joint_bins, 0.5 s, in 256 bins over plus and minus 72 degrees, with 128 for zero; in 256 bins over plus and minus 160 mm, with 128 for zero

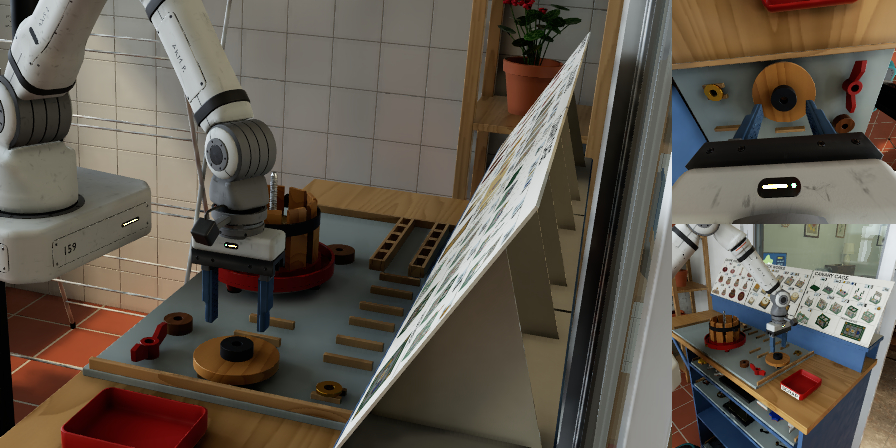R joints 19 35 105 0 40 -117, 562 -172 94, 1 0 -100, -99 -15 0, 62. Torso joints 549. Base. Camera 1110 -1098 604, -39 86 -33, 90 43 6

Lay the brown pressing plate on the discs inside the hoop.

128 130 127 128 127 128 143 128 128 128 128
